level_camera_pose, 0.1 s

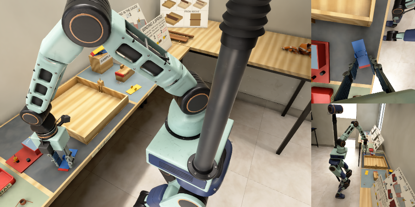R -354 710 443, 0 100 1, 99 0 -11, 39. Base. Camera 732, 0 67 74, 100 0 0
R412678361500600501599500489039 B500500500

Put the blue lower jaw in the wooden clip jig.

R412677361500600501599500489033
